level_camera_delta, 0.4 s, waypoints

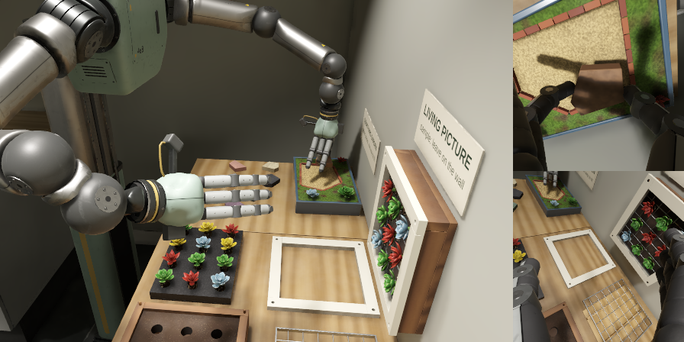R -41 366 560, 68 37 64, 73 -42 -54, 126, tips 0 -75 145, 23 74 147, 0 74 147, -23 74 147. L 239 623 1207, 0 100 0, 48 0 88, 51, tips 0 36 145, 23 -93 137, 0 -32 147, -23 -93 137. Base. Camera 721, 1 49 87, 100 -1 0

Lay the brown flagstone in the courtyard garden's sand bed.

R500500499 L512514514500490499485t500494499i500500500m500508498r500500500 B500500500
